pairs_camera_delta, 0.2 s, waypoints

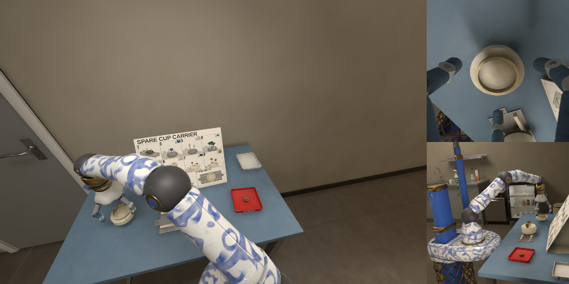R -386 272 624, 0 80 60, 68 -44 58, 105, tips 0 -61 147, 52 30 147, -52 30 147. Base. Camera 678, 0 -80 -60

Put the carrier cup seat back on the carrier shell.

position x=-1 y=+14 z=+10 rotation rx=+0.1 ry=+0.2 rz=+0.1 grip=-4 thumb thumb_x=+0 thumb_y=+5 thumb_z=+0 index index_x=-2 index_y=-1 index_z=+0 middle middle_x=+2 middle_y=-1 middle_z=+0 | base forward=+0 left=+0 turn_left=+0.0
